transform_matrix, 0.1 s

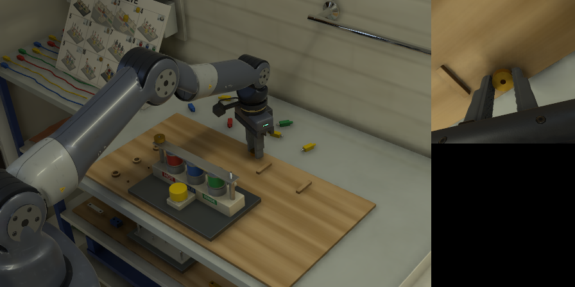R 716 119 786, 1 0 -100, 19 98 0, 25. Base. Camera -160 -925 1768, 48 66 -57, 78 -62 -7
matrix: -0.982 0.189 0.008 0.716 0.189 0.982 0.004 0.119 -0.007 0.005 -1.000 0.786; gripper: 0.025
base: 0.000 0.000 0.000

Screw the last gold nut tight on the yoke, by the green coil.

matrix: -0.982 0.188 0.009 0.716 0.188 0.982 0.005 0.119 -0.008 0.007 -1.000 0.789; gripper: 0.000
